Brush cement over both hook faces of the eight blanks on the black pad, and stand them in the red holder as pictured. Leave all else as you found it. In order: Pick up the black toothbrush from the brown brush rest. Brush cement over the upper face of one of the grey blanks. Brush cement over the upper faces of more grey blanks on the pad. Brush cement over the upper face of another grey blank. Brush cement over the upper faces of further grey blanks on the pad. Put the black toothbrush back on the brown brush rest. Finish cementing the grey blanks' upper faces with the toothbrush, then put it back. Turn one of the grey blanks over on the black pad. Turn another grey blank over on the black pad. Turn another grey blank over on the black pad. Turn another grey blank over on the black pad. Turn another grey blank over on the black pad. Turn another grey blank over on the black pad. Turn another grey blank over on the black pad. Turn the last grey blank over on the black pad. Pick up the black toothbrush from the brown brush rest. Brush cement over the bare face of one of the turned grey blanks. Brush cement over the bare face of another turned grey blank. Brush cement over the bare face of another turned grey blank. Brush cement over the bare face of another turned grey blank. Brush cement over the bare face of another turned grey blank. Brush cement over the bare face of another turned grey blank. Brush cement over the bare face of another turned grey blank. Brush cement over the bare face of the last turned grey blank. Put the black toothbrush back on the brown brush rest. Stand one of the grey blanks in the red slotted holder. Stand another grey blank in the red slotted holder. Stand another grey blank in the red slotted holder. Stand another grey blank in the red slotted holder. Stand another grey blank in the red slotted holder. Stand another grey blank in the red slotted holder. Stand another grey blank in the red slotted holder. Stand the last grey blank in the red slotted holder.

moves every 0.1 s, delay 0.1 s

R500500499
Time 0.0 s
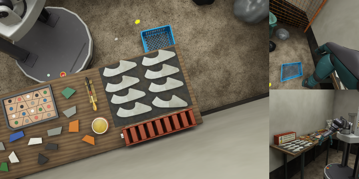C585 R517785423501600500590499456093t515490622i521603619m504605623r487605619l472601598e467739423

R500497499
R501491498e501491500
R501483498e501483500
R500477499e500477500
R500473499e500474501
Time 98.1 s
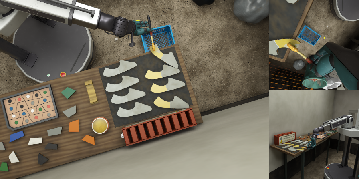C585 R517817359592534519463592513006t515536622i522558622m505555623r487554620l473553607e456767354

R523505519
R518500497
R509499469
R519499459
R529500467
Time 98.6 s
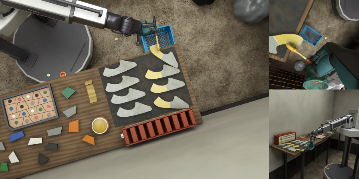C585 R525821355592535518463592511006t515536622i522557622m505556623r488555620l473553607e467771350

R504501489
R470500510
R456499529
R465500536
R496500527
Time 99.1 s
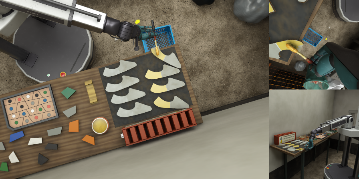C585 R520821356592535518463592511006t515536622i522557622m505556623r488555620l473553607e460770352

R525500511
R532501484t502516493i499493498m500494497r500496498
R525500460
R519500455
R512500467
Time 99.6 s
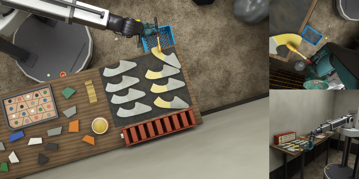C585 R528821353592535518463592511006t515536622i522557622m504555623r488555620l473553607e469771348

R490500493
R467500519
R461500535
R468497538
R477486525
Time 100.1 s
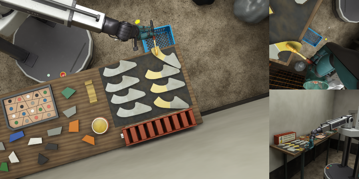C585 R519821356592535518463592511006t515536622i522557622m504555623r488555619l473553607e459770353

R483476507
R481480484
R476490465r500499500
R475495455500501500500
R474496453500502500500
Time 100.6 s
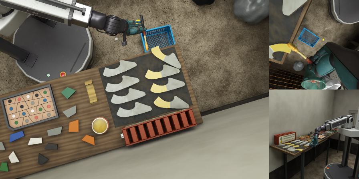C585 R506813356592535518463592511005t515536622i522557622m504555623r488553619l473553607e447763353

R474497454
R474498454500501500500m500495498r501497499
R475498454500502500500
R474498453
R475497454
